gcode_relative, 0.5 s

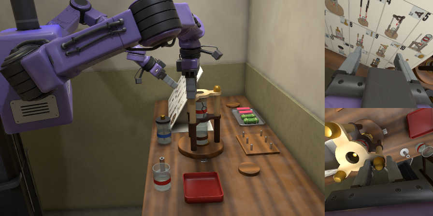R 517 -62 241, 0 0 -100, -49 -87 0, 36. L 556 270 187, 71 -4 -71, -5 -100 0, 80. Camera 173 -906 541, 25 90 -36, 95 -29 -7

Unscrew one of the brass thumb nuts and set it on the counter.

T1 G91 G1 X0.4 Y0.1 Z-0.1 A-0.4 B0.2 C-61.8 S36.3
